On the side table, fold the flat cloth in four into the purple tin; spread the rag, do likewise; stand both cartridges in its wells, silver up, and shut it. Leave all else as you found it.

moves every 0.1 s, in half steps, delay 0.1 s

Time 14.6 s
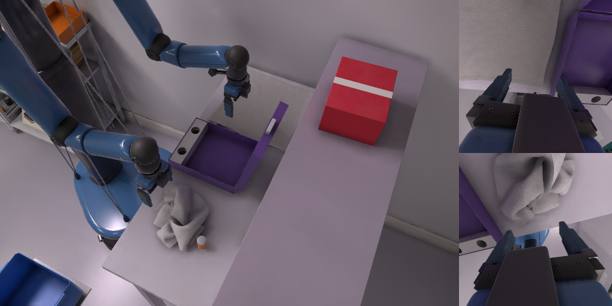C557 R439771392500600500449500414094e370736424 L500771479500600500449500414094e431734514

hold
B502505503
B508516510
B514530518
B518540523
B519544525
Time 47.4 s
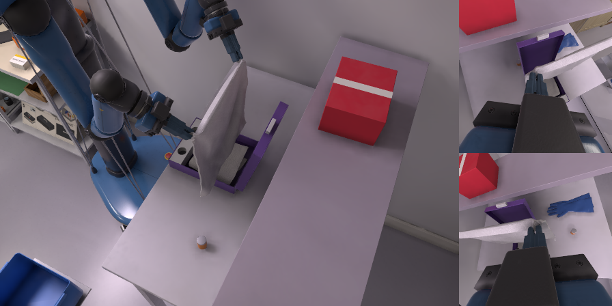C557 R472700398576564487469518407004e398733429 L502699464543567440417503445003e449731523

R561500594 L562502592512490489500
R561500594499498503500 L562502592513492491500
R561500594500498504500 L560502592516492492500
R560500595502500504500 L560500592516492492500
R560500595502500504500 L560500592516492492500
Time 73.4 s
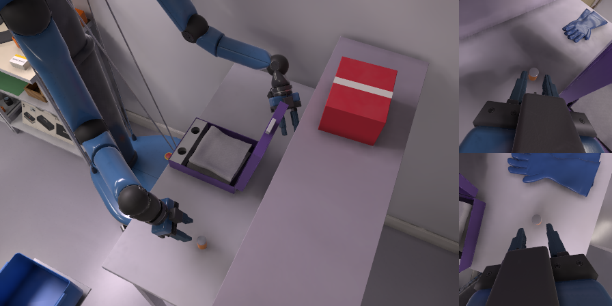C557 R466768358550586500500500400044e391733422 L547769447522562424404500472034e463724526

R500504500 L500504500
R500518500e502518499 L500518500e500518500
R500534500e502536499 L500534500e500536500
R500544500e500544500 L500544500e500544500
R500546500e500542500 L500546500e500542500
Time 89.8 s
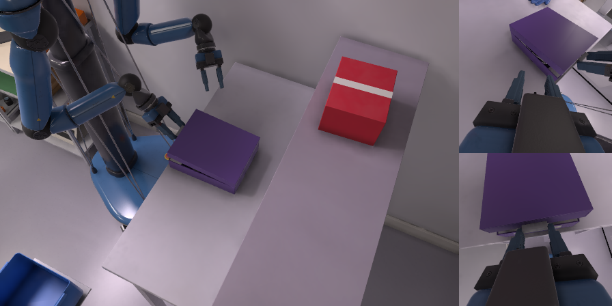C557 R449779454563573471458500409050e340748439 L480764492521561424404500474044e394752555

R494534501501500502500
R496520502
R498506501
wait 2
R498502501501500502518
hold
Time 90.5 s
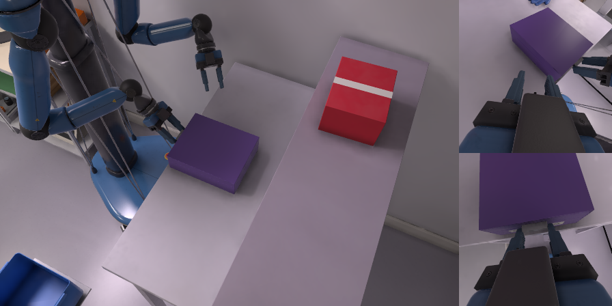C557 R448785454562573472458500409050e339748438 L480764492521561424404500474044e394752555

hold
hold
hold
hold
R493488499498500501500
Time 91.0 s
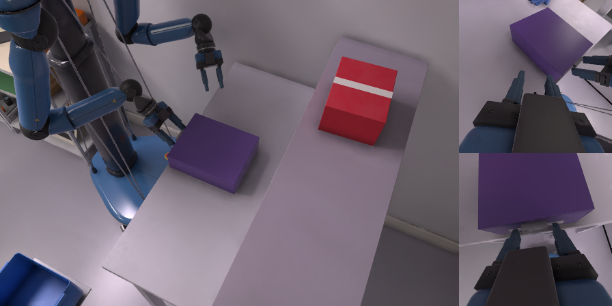C557 R448785454562573472458500409068e339748438 L480764492521561424404500474044e394752555

R480468497496502500500
R473454476489504501500
R478446437481506503500
R483442412477510503500
R486440406474510502500
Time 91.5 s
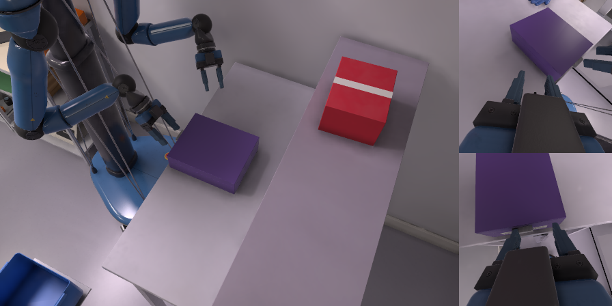C557 R443775445560571462455490411068e335746437 L480764492521561424404500474044e394752555

R487446416475510504500
R489458433481508503500
R495474457487504500500
R499488480
hold
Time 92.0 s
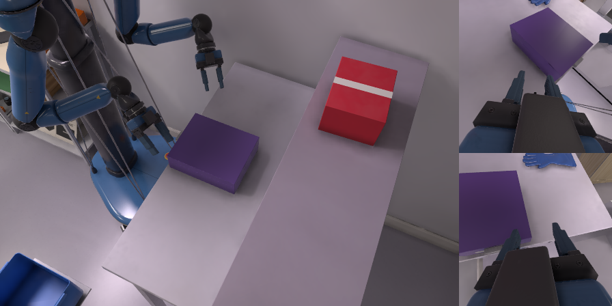C557 R440764428556564448451475417068e331746445 L480764492521561424404500474044e394752555

R499500498500502500500
R500500500
hold
hold
hold
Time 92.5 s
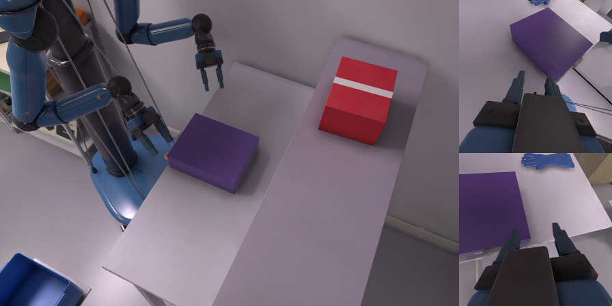C557 R440764428555564447450475417068e331746445 L480764492521561424404500474044e394752555

hold
hold
hold
hold
hold
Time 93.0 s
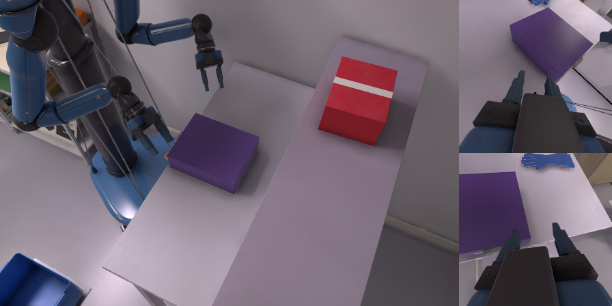C557 R440764428555564447450475417068e332746445 L480764492521561424404500474044e394752555

hold
hold
hold
hold
hold
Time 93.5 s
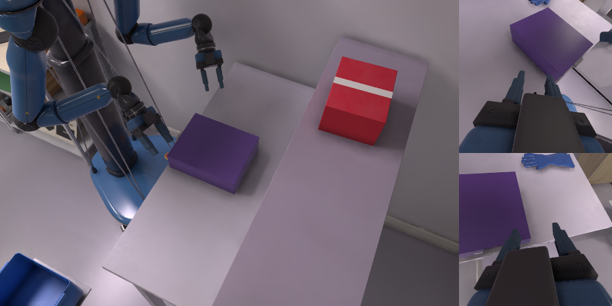C557 R440764428555564447450475417068e332746445 L480764492521561424404500474044e394752555

done
